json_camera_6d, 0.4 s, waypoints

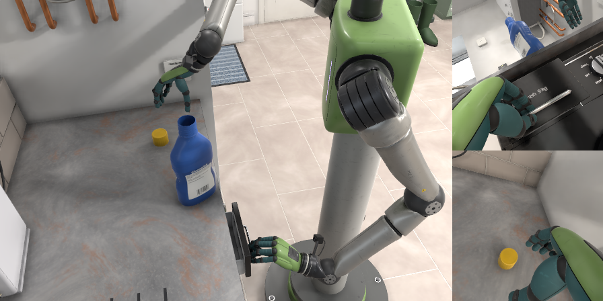R -161 -136 1226, -4 88 48, -95 -18 25, 80, tips 15 -1 124, 21 94 126, 4 94 125, -12 95 121, -28 93 108. L 76 287 1174, -91 16 38, 37 72 58, 0, tips 16 -41 124, 21 -57 125, 7 -51 126, -12 -47 121, -27 -51 109. Camera 1761, -5 -73 -68
{"right": {"position": [-0.161, -0.136, 1.226], "rotation": [-0.306, 0.449, -0.839, -0.951, -0.180, 0.251], "gripper": 0.080, "thumb": [0.015, -0.001, 0.124], "index": [0.021, 0.094, 0.126], "middle": [0.004, 0.094, 0.125], "ring": [-0.012, 0.095, 0.121], "little": [-0.028, 0.093, 0.108]}, "left": {"position": [0.076, 0.287, 1.174], "rotation": [0.187, -0.672, 0.717, 0.369, 0.724, 0.583], "gripper": 0.000, "thumb": [0.016, -0.041, 0.124], "index": [0.021, -0.057, 0.125], "middle": [0.007, -0.051, 0.126], "ring": [-0.012, -0.047, 0.121], "little": [-0.027, -0.051, 0.109]}}

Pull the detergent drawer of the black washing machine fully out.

{"right": {"position": [-0.161, -0.136, 1.226], "rotation": [-0.306, 0.449, -0.839, -0.951, -0.181, 0.251], "gripper": 0.080, "thumb": [0.015, -0.001, 0.124], "index": [0.021, 0.094, 0.126], "middle": [0.004, 0.094, 0.125], "ring": [-0.012, 0.095, 0.121], "little": [-0.028, 0.095, 0.107]}, "left": {"position": [0.153, 0.271, 1.181], "rotation": [0.191, -0.677, 0.711, 0.363, 0.722, 0.589], "gripper": 0.000, "thumb": [0.020, -0.077, 0.103], "index": [0.020, -0.034, 0.115], "middle": [0.005, -0.040, 0.119], "ring": [-0.012, -0.045, 0.120], "little": [-0.027, -0.049, 0.109]}}
